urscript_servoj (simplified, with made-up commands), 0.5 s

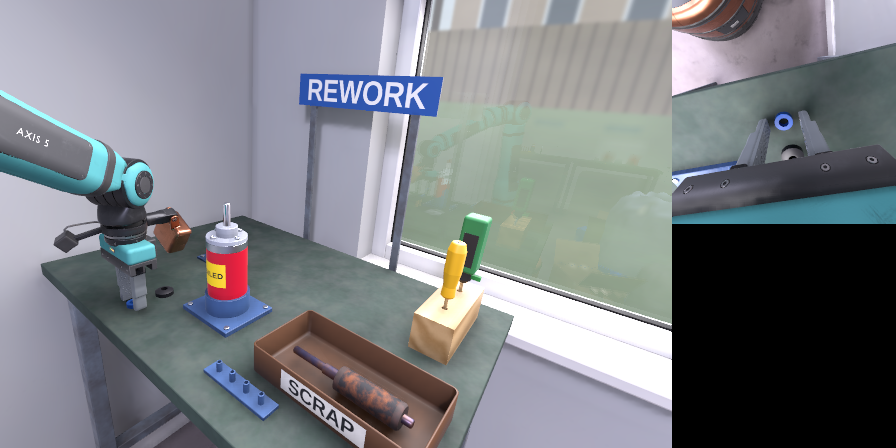R joints -56 3 114 0 63 32, 385 486 796, 0 0 -100, -42 91 0, 40. Camera 415 -178 1168, 49 81 -32, 87 -49 9
servoj([-0.9836, 0.0468, 1.9971, -0.0002, 1.0959, 0.5508])
rq_move(163)

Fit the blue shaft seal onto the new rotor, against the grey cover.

servoj([-0.9834, 0.0442, 2.0045, 0.0029, 1.0836, 0.5493])
rq_move(255)
